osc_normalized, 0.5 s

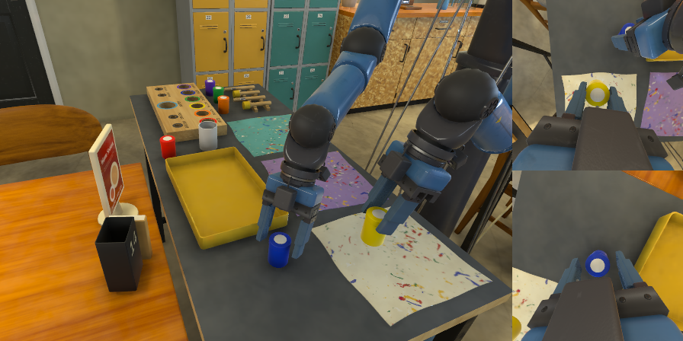R 578 176 52, 28 20 -94, 56 -83 -1, 66. L 444 263 143, 33 -7 -94, -18 -98 0, 40. Base. Camera 823 573 509, -36 -76 -54, -92 40 5

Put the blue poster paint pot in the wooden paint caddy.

[0.002, 0.002, -0.001, 0.000, 0.000, 0.000, -0.28, 0.000, 0.000, 0.000, 0.000, 0.000, 0.000, 0.26, 0.000, 0.000, 0.000]
